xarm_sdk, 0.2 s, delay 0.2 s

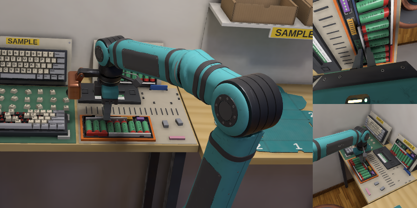R 506 35 39, 4 -2 -100, -94 35 -4, 12. Camera -721 670 917, 72 -48 -51, -49 -86 12
arm.set_servo_cartesian([506.0, 35.2, 39.1, -177.7, -0.1, -110.5])
arm.set_gripper_position(90)

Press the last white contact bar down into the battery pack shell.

arm.set_servo_cartesian([516.6, 31.2, 36.3, -180.0, 0.0, -110.5])
